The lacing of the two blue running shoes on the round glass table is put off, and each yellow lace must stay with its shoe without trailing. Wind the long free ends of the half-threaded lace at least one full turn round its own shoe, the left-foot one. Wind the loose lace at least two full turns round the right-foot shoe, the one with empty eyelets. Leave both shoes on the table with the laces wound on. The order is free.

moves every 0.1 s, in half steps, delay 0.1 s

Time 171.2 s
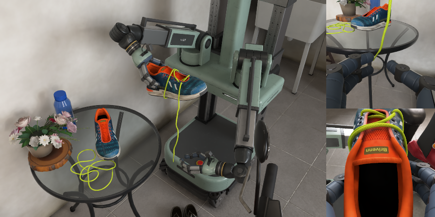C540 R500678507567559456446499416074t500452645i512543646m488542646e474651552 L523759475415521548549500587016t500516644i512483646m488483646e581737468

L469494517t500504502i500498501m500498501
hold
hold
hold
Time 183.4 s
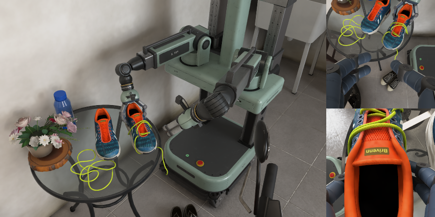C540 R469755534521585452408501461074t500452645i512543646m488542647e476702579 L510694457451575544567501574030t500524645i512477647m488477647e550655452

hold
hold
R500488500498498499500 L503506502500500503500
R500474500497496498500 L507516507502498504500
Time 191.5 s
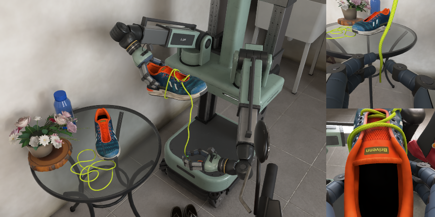C540 R500678507567560455445499416074t500452645i512543646m488542647e475651552 L527753473415521548549500587011t500514646i512487647m488486647e584733467

Lt500495500i500505500m500505500
Lt500495500i500505500m500505500
Lt500495500i500505500m500505500
Lt500495500i500505500m500505500
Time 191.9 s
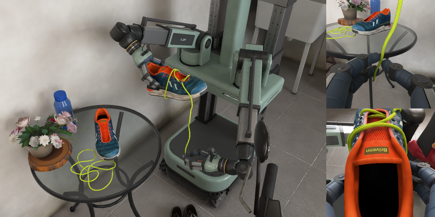C540 R500678507567560455445499416074t500452645i512543646m488542647e475651552 L527753473415521548549500587000t500509646i512492647m488492647e584733467

Lt500494500i500506500m500505500
Lt500493499i500507499m500506500
Lt500497498i500504498m500501499
Lt500487494i500512495m500508496
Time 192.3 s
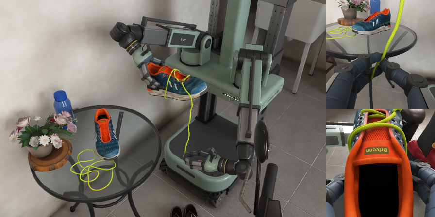C540 R500678507567560455445499416074t500452645i512543646m488542647e475651552 L527753473415521548549500587000t500507647i512493648m488496647e584733467

Lt500479488i500518491m500514492
Lt500474485i500523489m500518491
Li500522489
hold
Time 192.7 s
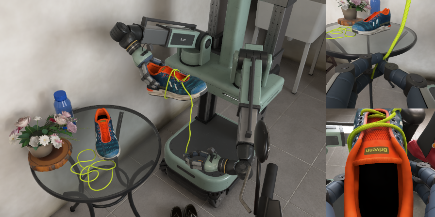C540 R500678507567560455445499416074t500452645i512543646m488542647e475651552 L527753473415521548549500587000t500502645i512497647m488499645e584733467

Li500518490
hold
hold
hold
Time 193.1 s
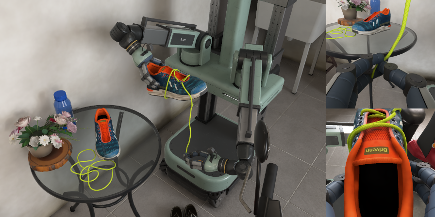C540 R500678507567560455445499416074t500452645i512543646m488542647e475651552 L527753473415521548549500587000t500502645i512497647m488499646e584733467

hold
hold
hold
hold
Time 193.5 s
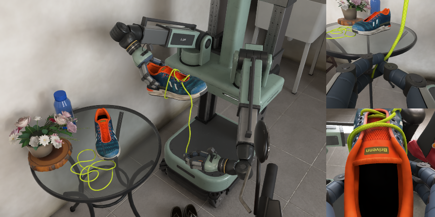C540 R500678507567560455445499416074t500452645i512543646m488542647e475651552 L527753473415521548549500587000t500502645i512497647m488499646e584733467

hold
hold
hold
hold
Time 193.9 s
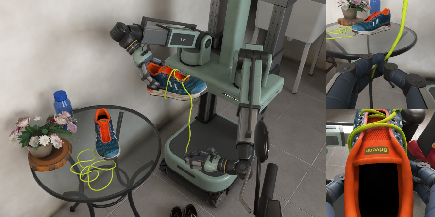C540 R500678507567560455445499416074t500452645i512543646m488542647e475651552 L527753473415521548549500587000t500502645i512497647m488499646e584733467

R508498510 L475500494498500496500
R517498517 L445500488496500492500
R532500525498498499500 L409500483494502488500
R541502522498496499500 L389500483492502484500
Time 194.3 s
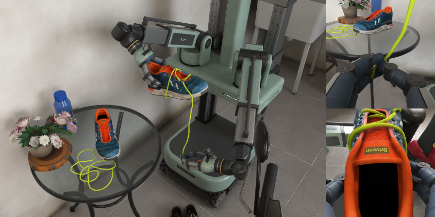C540 R503678510567560455445498416074t500452645i512543646m488542647e477651554 L519754471416525548550500587000t500502645i512497647m488499646e577731465

R537504506500494500500 L394500498490500483500
R520502482500492500500 L419502521488500482500
R482498453500492500500 L475504553490500483500
R445498429 L529502577490500483500
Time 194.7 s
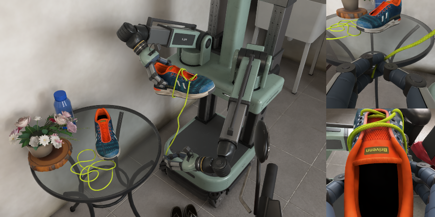C540 R507679508568560458449498414074t500452645i512543646m488542647e479652551 L505755474420537547550500586000t500502645i512497647m488499646e563726468

R421510418500496497500 L570486588492502484500
R414528417 L584464589490502486500
R418548425 L585438581492504487500
R425566433499500502500 L577416574492504487500
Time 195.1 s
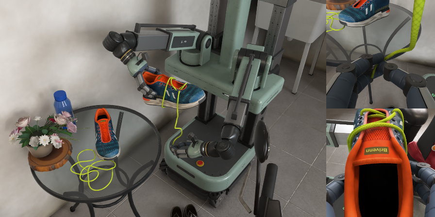C540 R493683494570559460451499413074t500452645i512543646m488542647e465655536 L518750489424546545551500586000t500502645i512497647m488499646e573717484

R437582443 L564396562494506488500
R451594451 L550384550494506488500
R469602464500498500500 L531374536494508488500
R484606474 L510366527494508488500
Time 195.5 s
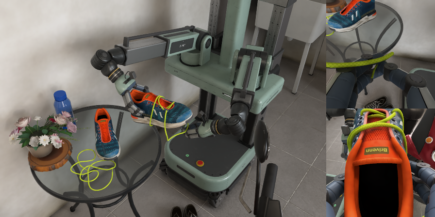C540 R484699484569560460451498413074t500452645i512543646m488542647e457667527 L527731498429554545553500585000t500502645i512497647m488499646e579698494

R505608486 L488364514492510487500
R521604498498498499500 L467368499492510487500
R541594514 L445382478490512486500
R553578532500496500500 L428398459489514485500
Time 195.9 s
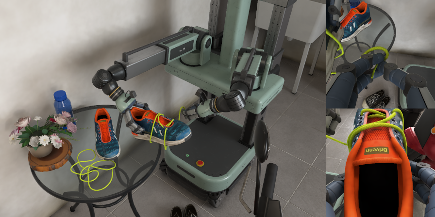C540 R486718483570560461453498412074t500452645i512543646m488542647e459684526 L524709498436562546558500581000t500502645i512497647m488499646e572677493

R560552550500496500500 L418430440487514484500
R560528561500494500500 L420458426486514485500
R550502562500494500500 L431490424488514486500
R540486555500492500500 L449510430490512490500
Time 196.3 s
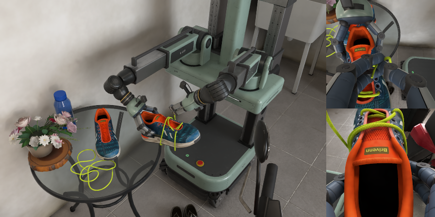C540 R496725493571560463455498411074t500452645i512543646m488542647e468690535 L510701487447571546565500576000t500502645i512497647m488499646e555664480

R526478543 L465522446491510491500
R516478533 L477522459493508493500
R508484520 L487514476
R503490510501498498500
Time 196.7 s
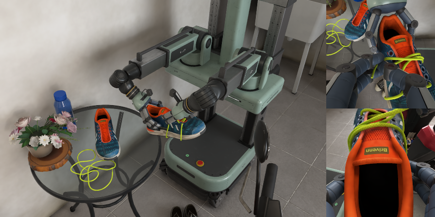C540 R500722499572560465457498410074t500452645i512543646m488542647e472687540 L505704479453576546569500572000t500502645i512497647m488499646e547665472

hold
hold
hold
R494494508500504500500 L493498507
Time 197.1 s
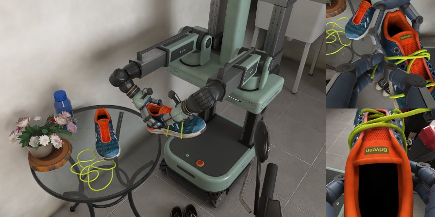C540 R500722499572560466458499409074t500452645i512543646m488542647e471687539 L505705478453576545569500572000t500502645i512497647m488499646e546665471

R488492516502510501500 L482498512500502500500
R479486529505518503500 L467496523500506500500
R471482541508524506500 L452496530500510500500
R463478552510532510500 L438494540500512500500
